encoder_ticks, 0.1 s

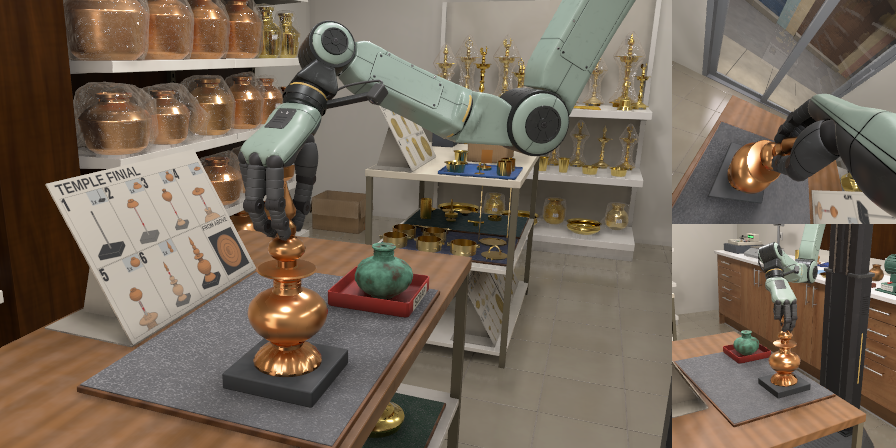R joints -29 20 94 25 -87 -39, 539 365 247, -1 0 -100, 30 95 0, 20, tips 19 34 148, 31 73 150, 8 74 150, -13 51 67. Torso joints 824. Camera 204 1152 476, 30 -92 -26, -95 -32 1
1723,2280,3118,2332,1062,1603,20,19,34,148,31,73,150,8,74,150,-13,51,67,824

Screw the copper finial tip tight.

1683,2237,3183,2198,1117,1816,5,20,45,146,30,66,148,7,66,147,-13,51,67,824
